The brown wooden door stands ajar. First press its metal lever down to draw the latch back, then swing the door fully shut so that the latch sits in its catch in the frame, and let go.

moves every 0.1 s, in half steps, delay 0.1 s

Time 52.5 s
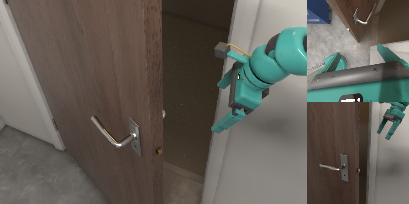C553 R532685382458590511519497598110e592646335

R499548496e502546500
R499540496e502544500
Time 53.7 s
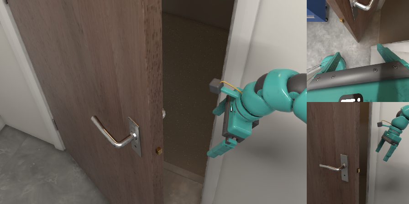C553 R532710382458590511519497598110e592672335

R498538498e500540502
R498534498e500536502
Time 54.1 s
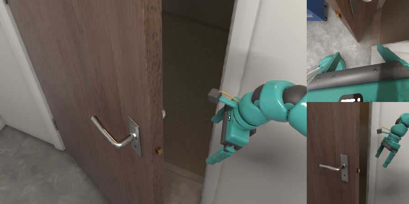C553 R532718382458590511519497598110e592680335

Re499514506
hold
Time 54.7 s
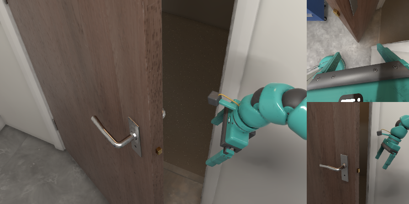C553 R532719382458590511519497598110e592682335

R480492521509496518460
R476496524512496522460
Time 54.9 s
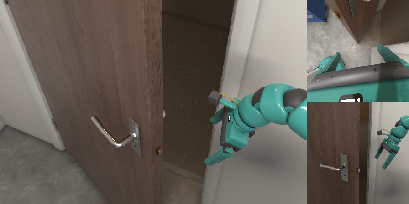C553 R530718385450586514518495598104e592684336

R474500522516498523500
R471494517521500520471e478560476
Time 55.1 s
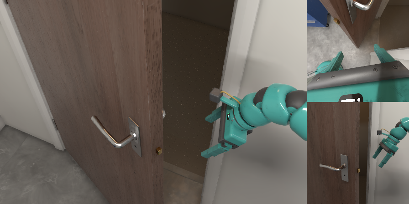C553 R528719387445582517518492598071e593688335

R472490509520502514500e446568472
R481500503517504509500e430568470
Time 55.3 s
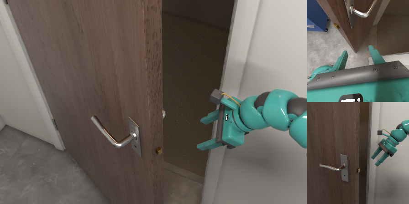C553 R524717388440576524519484597064e588695332

R486506502513504508500e436558469
R486508502513506506500e441544467
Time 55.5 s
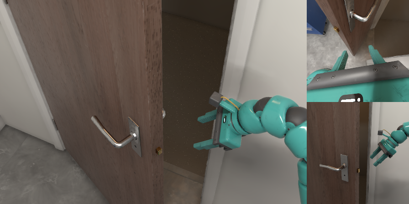C553 R524718388439574527520482596064e581701329

R478504496518508503500e421538454
R472504487524510500500e394536433
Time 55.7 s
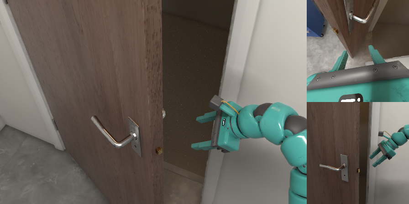C553 R522719388438571533523476594064e573705324

R467504480527512498500e386532420
R468504474527514497500
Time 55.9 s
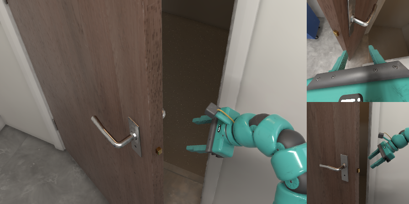C553 R518719386440566545528465589064e561709315

R469504468527516495500
R470502462528516493500
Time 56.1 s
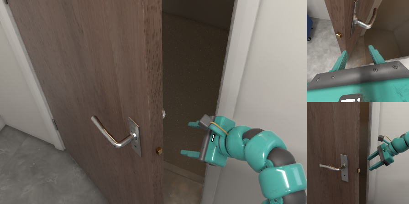C553 R515720383443562554532456584064e551711306

R469504456526516490500
R469502454528516489500
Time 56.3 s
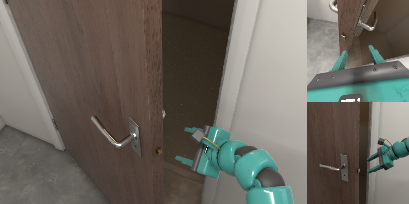C553 R513720379447559560534450580064e542713295

R468500452530518489500
R468500450531518487500
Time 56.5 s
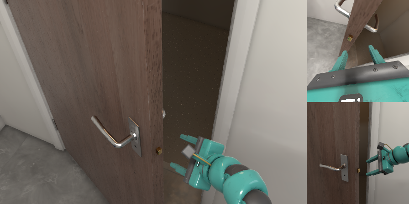C553 R509720374452554569537441572064e534716284

R462500449531516485500
R456496450533516485500
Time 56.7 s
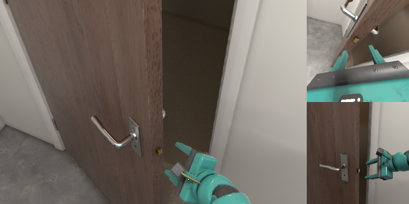C553 R506721369459549577537431563064e529720274

R449494457535516486500e469572432
R439492463535514484500e477580456
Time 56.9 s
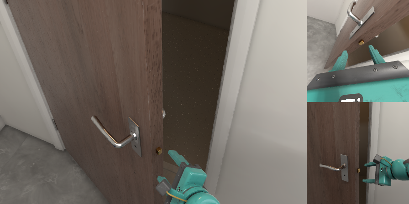C553 R499720364467539586535420549064e526727266

R433490476534510481500
R427492489532508481500
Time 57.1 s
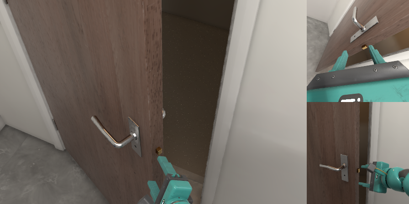C553 R491719362473531591531413538064e523734263

R422488505534508479500
R418490516532508477500
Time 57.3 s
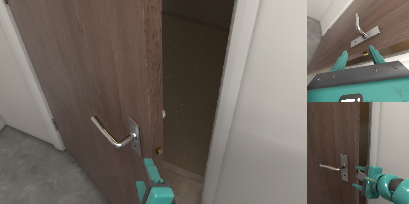C553 R485719363477524594526408530064e520738264

R418488531530506477500
R420484539528504476500
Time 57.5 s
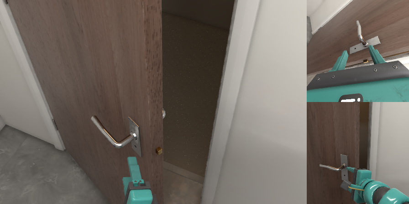C553 R474717367483513598516403516064e517740269

R437488538522502479500
R454490529515500486500
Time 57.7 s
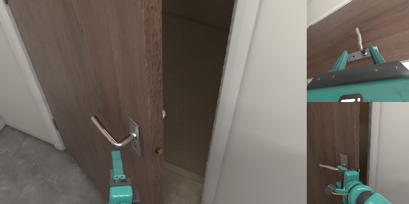C553 R468717371485507599509401509064e514740275

R477492514509498493500
R491494503
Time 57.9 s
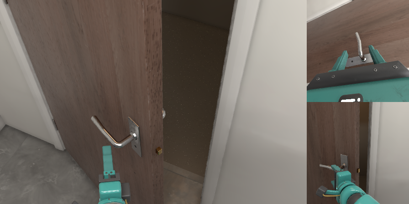C553 R466717372485505599507400506064e513739277

hold
R502496500500500500500
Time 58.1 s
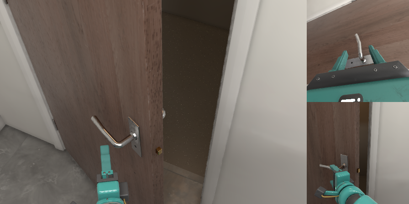C553 R466716372484505599507400506064e513739277

R500496502
R498496522
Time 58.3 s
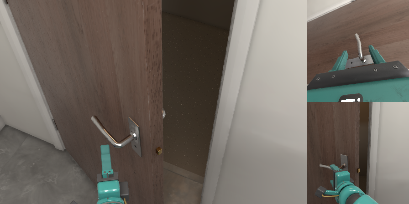C553 R466716373485505599507400506064e513739278

R496496546500502500482
R493498566
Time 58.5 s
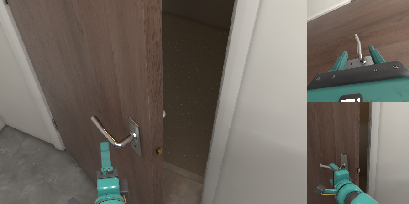C553 R465716379486505599507400506064e513737282

R491500574500500500480
R495502566
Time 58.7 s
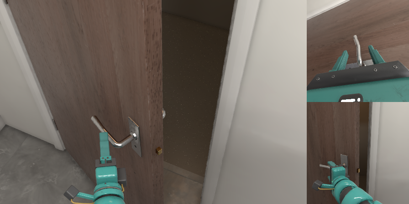C553 R464716386486505599507400506044e512734289

R495500552
R497502532
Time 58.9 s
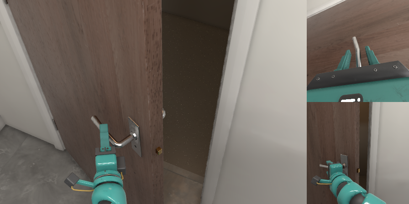C553 R463716392486505599507400506044e512732294

R499498518
hold
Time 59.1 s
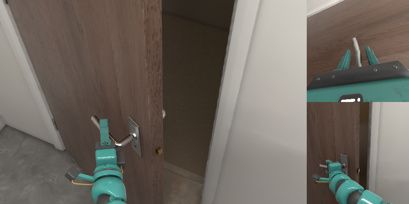C553 R463716394486505599507400506044e512731296

hold
hold
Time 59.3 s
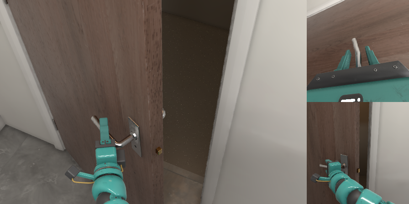C553 R463716394486505599507400506044e512731296

R500498498500500500460
R500498498500500500460
R500498498500500500460
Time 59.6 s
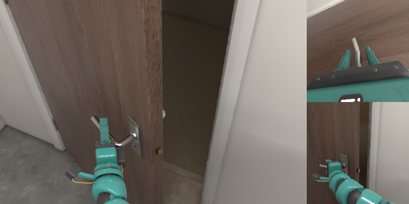C553 R463716394486505599507400506029e512730296

R500498498500500500460
hold
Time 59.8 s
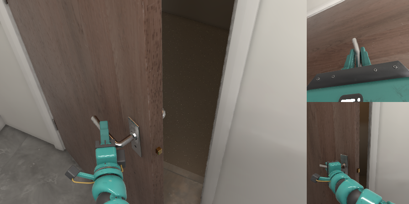C553 R463716394486505599507400506018e512730296

hold
hold
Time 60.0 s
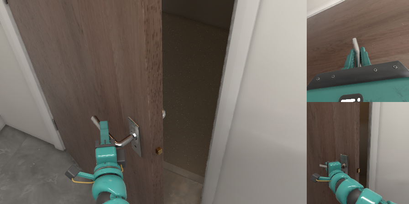C553 R463716394486506599506400507018e512730296

hold
hold
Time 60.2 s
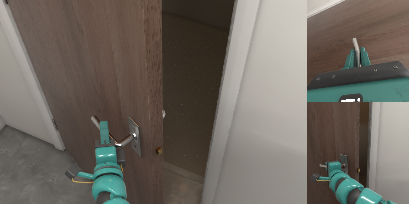C553 R463716394486506599506400507018e512730296

R500506498493500495500
R500516498482500485500
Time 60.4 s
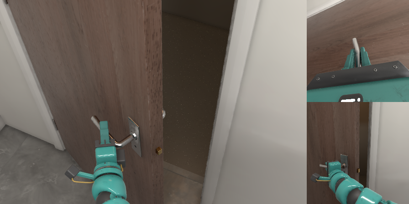C553 R463717394486509599505401510017e512729296

R503524496475500479500
R503528496470500475500
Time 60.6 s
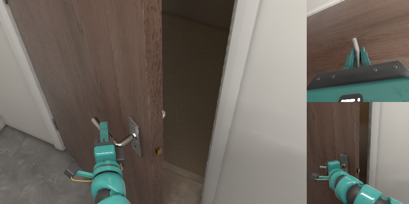C553 R463719394487521597495402520017e512725297

R505530493468500474500
R505528493468500474500e500436524
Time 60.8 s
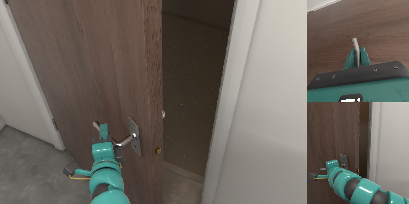C553 R464722393490533594486406531017e511719299

R508528491468500474500e501430529
R508528489466500474500e499422532
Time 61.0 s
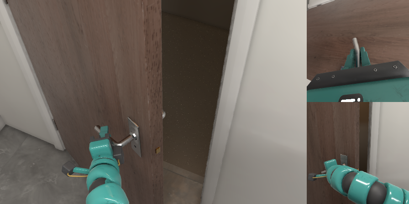C553 R464724393493541591479411539017e511712301

R508524487469500478500e499426530
R510522490471500481500e499424528
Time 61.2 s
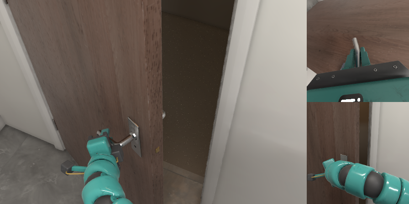C553 R465726392498551586471418549017e510704304

R518514499482496489500e512468524
R530508513490494496500e529506521
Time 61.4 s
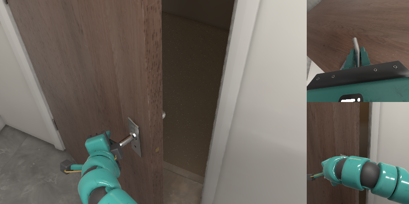C553 R467728392500558582466423554017e511699306

R548504530496490501500e550530529
R561502545500488502500e559540534
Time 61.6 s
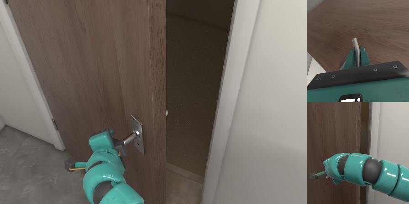C553 R470728394497558581464424554017e515701309

R571502557502486502500e568540540
R573502561502486502500
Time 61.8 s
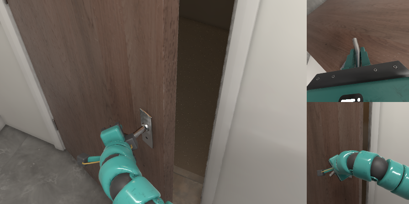C553 R476728400492558581461423551017e522705312

R572502563500488500500
R568502564502488500500
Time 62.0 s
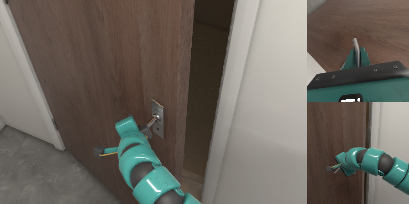C553 R484728406488559580459424550017e529707317

R564502566502488500500
R564502566500488498500
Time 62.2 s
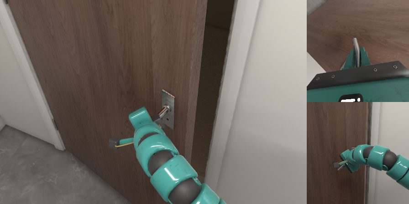C553 R490728413483558580456423547017e536708322

R560502567500486498500
R557502569502486500500e575480558
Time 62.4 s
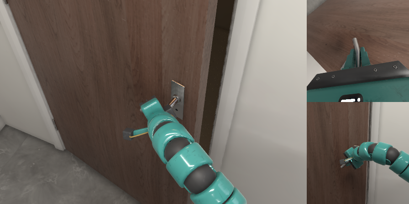C553 R498728423478558578453424544018e543706329

R553502568502486500500
R550502565500484500500
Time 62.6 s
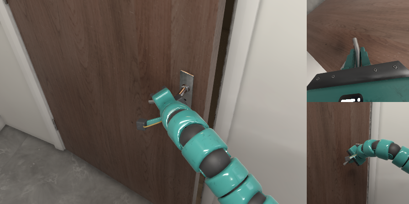C553 R503728429476558578451424542018e551702336

R541502558500484502500
R536502551500486502500
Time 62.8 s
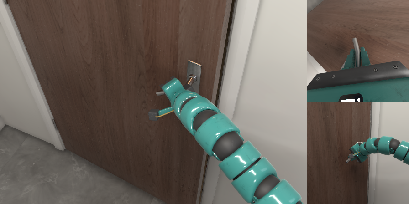C553 R509728439470558576448424538017e557695342

R528502537500490502500
R520500526500492502500
